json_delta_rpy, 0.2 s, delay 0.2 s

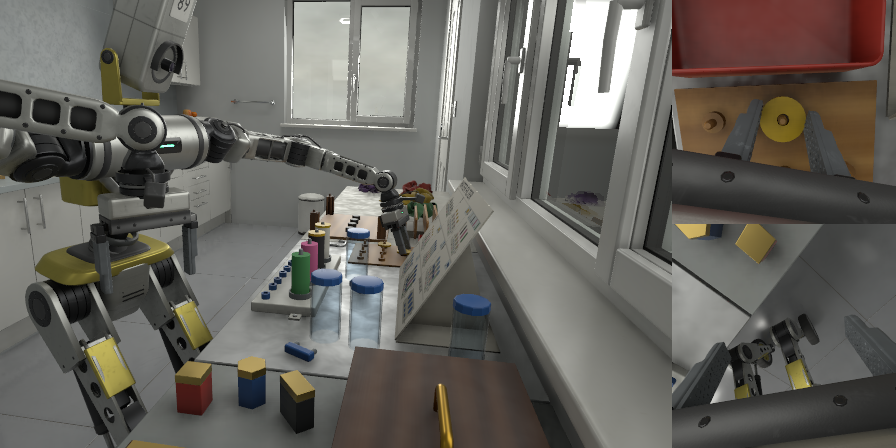R 361 -240 181, 0 0 -100, -30 -95 0, 110. L 450 589 29, 34 3 -94, 9 -100 0, 40. Base. Camera 895 -660 420, -46 85 -24, 87 49 3

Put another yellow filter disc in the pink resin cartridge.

{"left": {"position": {"x": -7.3, "y": -28.7, "z": 30.4}, "rotation": {"roll": 0.1, "pitch": -0.1, "yaw": -2.4}, "grip": 0.28}}
